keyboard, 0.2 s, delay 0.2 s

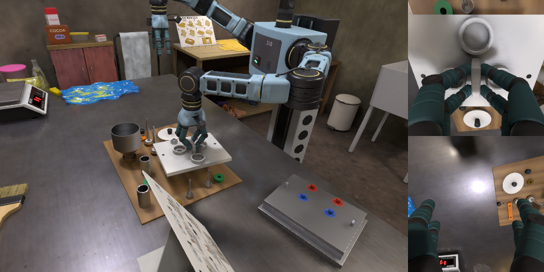R -174 245 1086, 0 100 0, 34 0 -94, 112, tips 19 -66 131, 19 66 131, -19 66 131, -19 -66 131. L -26 462 695, 0 100 0, -92 0 -40, 6, tips 19 11 130, 19 -11 131, -19 -11 131, -19 11 130. Base. Camera 578, 2 53 85, 100 -4 0

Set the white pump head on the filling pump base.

L> d38 r11 s22 e7 x6
